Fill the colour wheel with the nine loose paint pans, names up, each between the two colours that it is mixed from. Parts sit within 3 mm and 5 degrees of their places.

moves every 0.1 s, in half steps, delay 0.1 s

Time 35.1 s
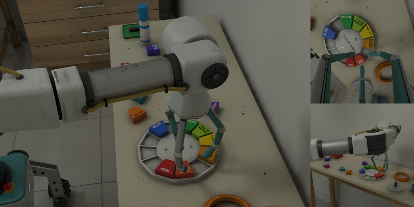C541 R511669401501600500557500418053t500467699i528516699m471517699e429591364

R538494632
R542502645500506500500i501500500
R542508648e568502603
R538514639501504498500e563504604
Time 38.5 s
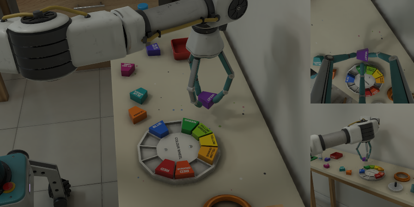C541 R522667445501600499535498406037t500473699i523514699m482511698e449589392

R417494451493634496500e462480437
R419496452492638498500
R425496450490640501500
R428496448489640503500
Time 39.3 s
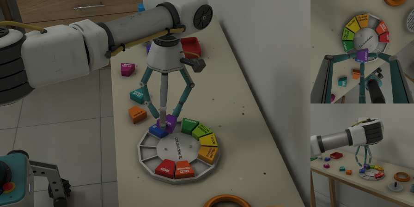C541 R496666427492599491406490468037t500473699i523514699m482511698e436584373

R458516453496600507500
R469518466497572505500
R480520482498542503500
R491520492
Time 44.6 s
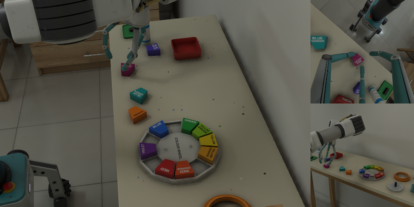C541 R467672499466594507472483594055t500466700i529517700m471517699e455586414

hold
hold
hold
R497504501
R497510501
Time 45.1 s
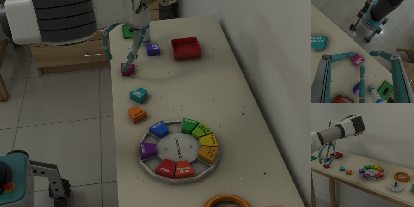C541 R467672499466594507472483594055t500466700i529517700m471517699e455586414

R497516498
R498518499
R497516501
R497512501t500503500i497499500m502499500
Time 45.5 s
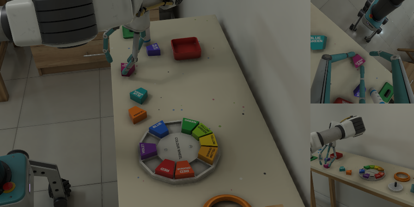C541 R467675499466594507472483594055t500466700i529517700m471517699e456587414

R497506501t500508500i492496500m507496500
Rt500502500i497499500m502499500
Rt500505499i494496499m506496499
Rt500501500i497498500m500499500
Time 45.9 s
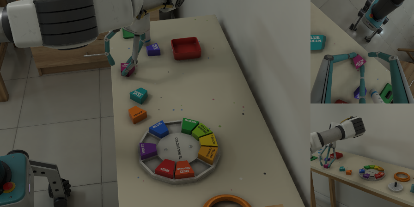C541 R467677499466594507472483594045t500471700i524514700m475515699e456588414

Rt500502499i497498499m503498499
R499494502t500503499i497498499m505497499
R497478501t500505499i496498499m506496499
R497456501499498497500
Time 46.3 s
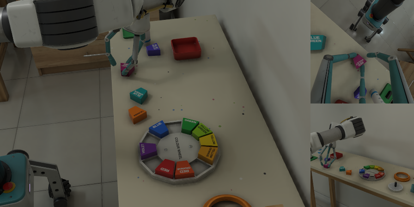C541 R467677499466594507472483594039t500472699i520511698m477514699e456588414

R498442495501494498500m503496499
R501438482501486498500m503495499
R511448449502462501500
R518460411504436500500
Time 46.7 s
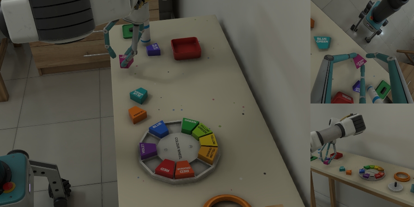C541 R468668497467594506467483593037t500473699i517510698m477515699e455584412

R527474371506406501500
R533486344506386501500e481492441
R538494328505374503500
R540496325506368506500
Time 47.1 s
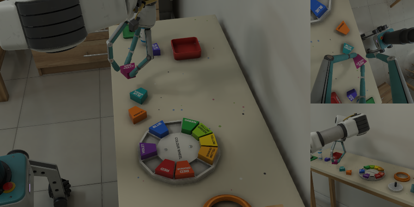C541 R473664473468594491423479560037t500473699i517510698m477515699e452583404

R541496323505366507500
R542496324502366508500
R543496327501366507500e452492411
R541498330500368509500e441490405
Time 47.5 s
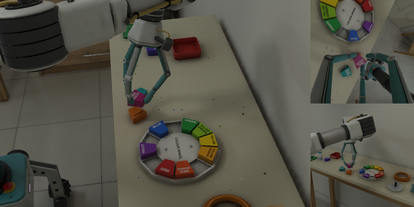C541 R481664440479594472404475486037t500473699i517510698m477515699e447582390

R539504338498372508500
R535510350495382509500
R526518381494404506500
R518522416495430504500
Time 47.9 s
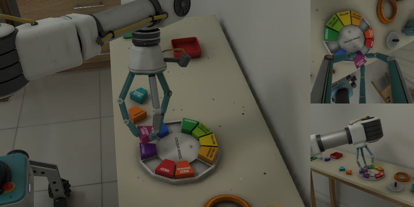C541 R490665412500593463440470426037t500473699i517510698m477515699e435581373

R510526455496460502500m503494499
R504524481499480502500
R499520497
R499514502
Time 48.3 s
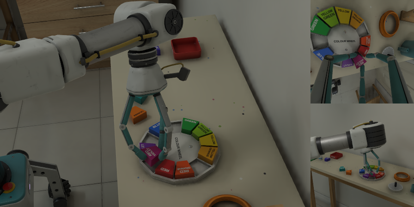C541 R492670403507592463461468414037t500473699i517510698m476514700e429584365

hold
hold
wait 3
R497500501
R499502502502502501500
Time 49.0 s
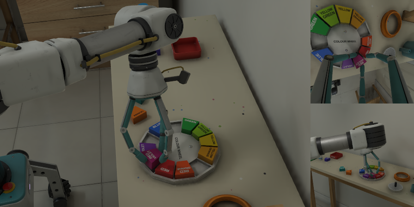C541 R492671403507593463461468414037t500473699i517510698m476514700e429585365

R499508502
R501510503
R502508504
R502504504501500498500
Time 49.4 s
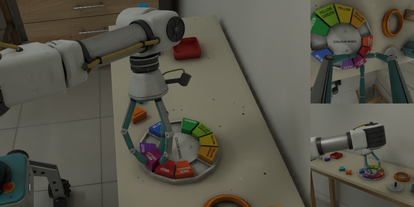C541 R492673403506593463460469414037t500473699i517510698m476514700e430586365

R501504503504500493500
R496504500508500486500
R490506494515500478500
R486506492518500476500
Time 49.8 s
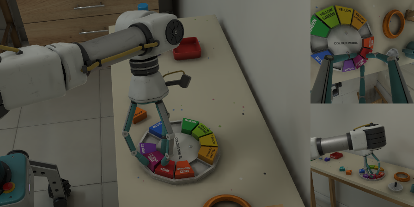C541 R493674403509593465459472413037t500473699i517510698m476514700e428586364

R489504496514500483500
R494500499
hold
hold
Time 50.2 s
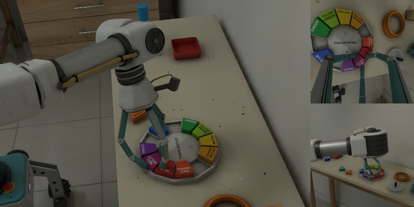C541 R492676403520594473457484411037t500473699i517510698m477514700e421589357

hold
R497496501t500502500m503496499
Rt500501500m501499500
R497494501t500499500m499500500
R496492502i501501500m499501500
R496480502t500498500i502501500m498501500e497492498
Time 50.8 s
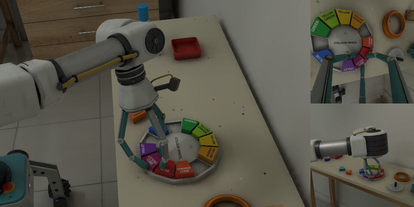C541 R492675403519594473457484411038t500472699i517510698m476515700e421589356

R498466503t500498500i503502500m498501500e497484501
R497454510t500495500i507504500m495502500e497482501
R494454522498498499500i509505501
R489460556498494499500
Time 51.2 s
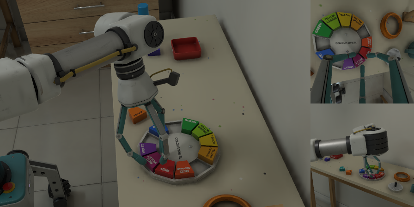C541 R492671403520594473457484411045t500469699i521513698m473516700e420587357

R483470594500488500500i504502501
R478482639500484500500i502501500
R473494669500482500500e580470587
R469504685498480499500e591472611
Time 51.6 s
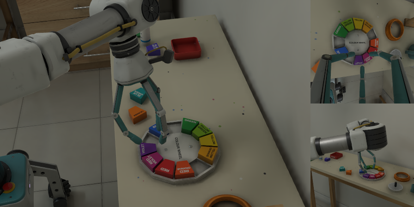C541 R491665417521594474462484409054t500466699i528517699m470517700e426583363

R470510687498478499500e588474624
R469518676500480500500e579484625
R473520657500482500500
R478522616500488500500
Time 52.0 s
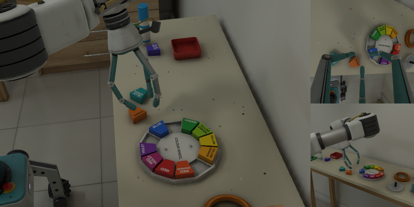C541 R486667449525594476473482405055t500466699i529517699m470517700e442578384

R486522577501492498500
R493518537503496499500
R496512516
R496504502
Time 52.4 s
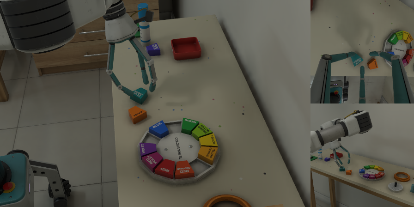C541 R483671465526594477479482404055t500466699i529517699m470517700e449578398

hold
hold
hold
hold
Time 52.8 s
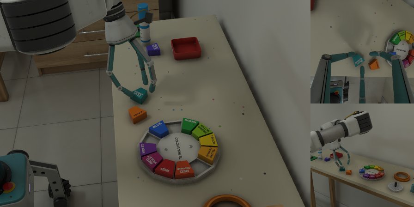C541 R483672466526594478479483404055t500466699i529517699m470517700e449579398

R499504502
R497510501
R497518501
R497520501
R497518501
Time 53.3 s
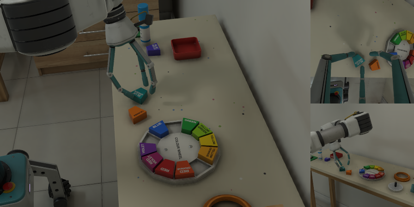C541 R483674466526594478479483404055t500466699i529517699m470517700e449580398

R497512501t500503500i498499500m503498500
Rt500508500i493496500m508495500
Rt500501500i499499500m502499500
Rt500504499i494497499m506497498
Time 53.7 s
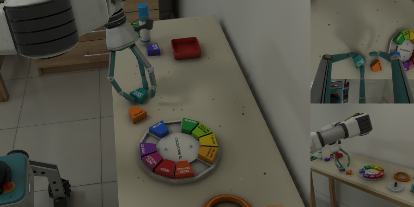C541 R483677465526594478479483404048t500470699i526516699m474515700e450581398

Rt500504499i495497499m505497498
Rt500505499
R499494502m504496500
R499480502t500504500
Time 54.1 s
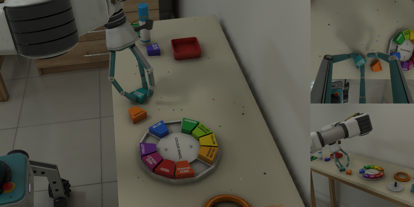C541 R483677465526594478479483404039t500473699i520512698m477515699e450581398

R499462502i499499500m504495499
R498448499498504499500
R501446494497514501500
R510454483496536502500
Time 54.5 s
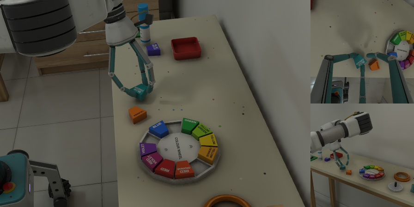C541 R483672465526594478479483404038t500473700i519511698m478514699e449579397

R520464472498562503500e503494511
R529478457497590505500e507504516
R536488445498610508500e510516515
R540494438497622510500e510526510
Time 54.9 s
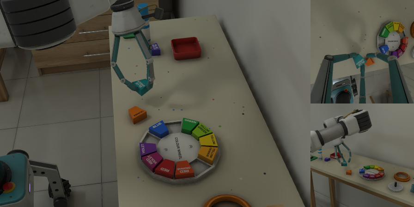C541 R486666460516594470450481415038t500473700i519511698m478514699e449577399

R541498436500628509500e508528502
R542498434500628509500
R540496433501628507500
R537496431503628506500
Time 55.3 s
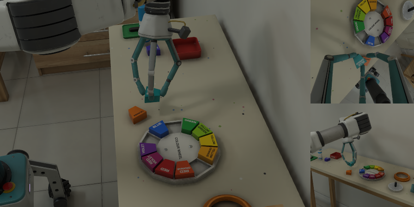C541 R491665449485594469407476472038t500473700i519511698m478514699e451581400

R536498433506626506500
R533502434507622504500
R529508441507614504500t500504499m503495499
R522514453505592503500
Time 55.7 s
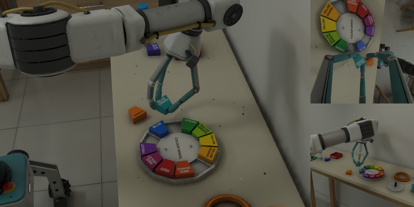C541 R497666439465593492415472543038t500473700i519511698m478514699e449588393

R516518468504566500500
R507518483503536499500
R503518495501516498500
R497514501500506500500
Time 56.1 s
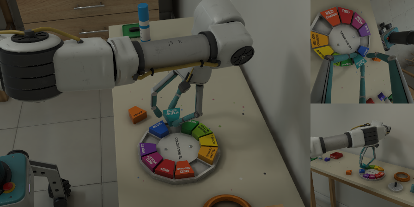C541 R500669433464593511443469576038t500473699i519511698m477514699e446593385

R498510503
hold
hold
hold
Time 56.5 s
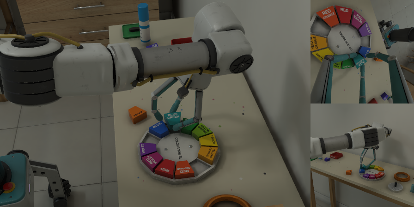C541 R501671433465593512445469577038t500473699i519511698m477514699e446594384

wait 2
R496500502498500499500
R495504504
R496508502
R497510501498502499500
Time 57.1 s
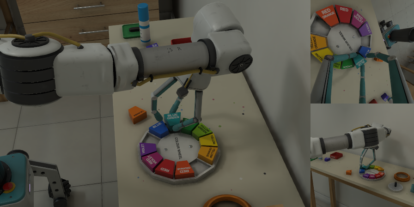C541 R500672433465593512445469578038t500473699i519511698m477514699e446594384

R498508496
R498506495497500501500m502494499
R497504498491500500500
R497504505485500498500e514492524
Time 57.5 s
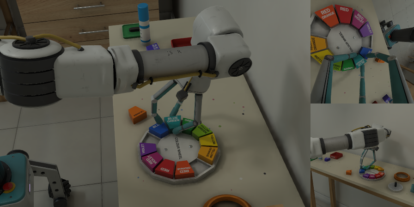C541 R500674432465593511445470578038t500473699i519511698m477514699e446595384

R496504511474500497500
R497504514472500496500
R498502512477500496500
hold
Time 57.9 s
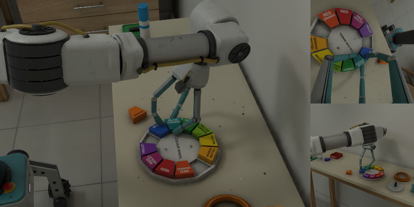C541 R500675433466594498445482582038t500473699i519511698m476514699e448592389

Rm504495499
hold
hold
Rt500502499m502498499
Rt500501500m499500500
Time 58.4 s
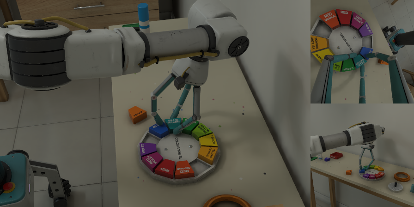C541 R500675433467594495445485582038t500473699i519511698m477514699e449591391

R497496501t500499500i501501500m499500500
R496492502t500498500i502501500m498500500
R496478502t500497500i503502500m498501500
R496462502t500497500i503502500m497501500
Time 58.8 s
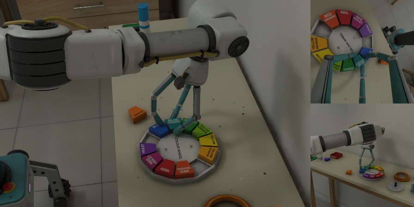C541 R500675433467594495445485582041t500471699i520511698m475515699e448591390

R496450507500496500500t500496500i507504501m496502500
R495448520503490499500i507504501
R491456552506470494500
R485466588508450491500
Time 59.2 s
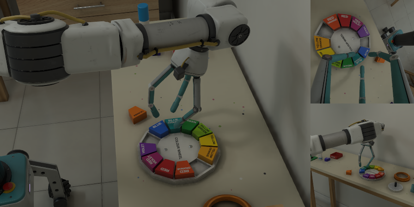C541 R500669434467594495443485581052t500467699i527515699m471517699e448589391

R478480628510428487500e520478557
R475490654511412485500
R475498670508402486500
R472498675505398487500
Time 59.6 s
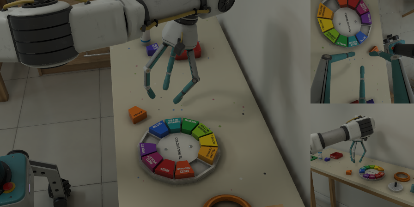C541 R498665453477597489416486553054t500467699i528516699m471517699e451584399

R471500677501398489500
R471500677499396490500
R472504675492396493500e512492649
R473510673489398496500e503498658
